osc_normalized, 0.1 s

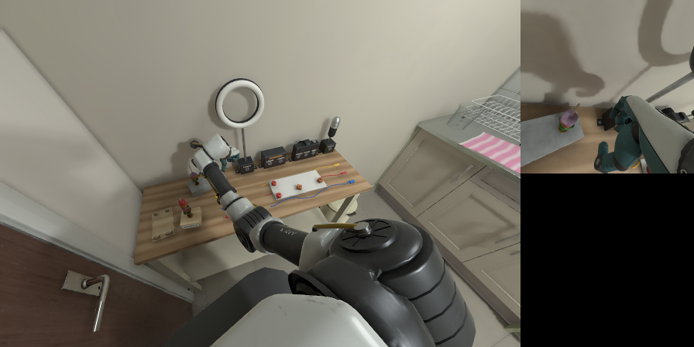R 623 -266 117, 5 5 -100, 67 -74 0, 29, tips 16 16 107, 16 78 108, 6 44 74, -10 40 66, -21 39 60. Base. Head -36 47. Camera 57 -49 697, 55 -39 -74, -59 -81 0

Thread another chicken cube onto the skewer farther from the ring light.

[0.000, 0.000, 0.000, 0.000, 0.000, 0.000, 0.16, 0.006, -0.041, 0.044, 0.006, 0.051, 0.045, -0.006, 0.044, 0.104, 0.000, 0.000, 0.000, 0.000, 0.000, 0.000, 0.000, 0.000, 0.000, 0.000, 0.000]
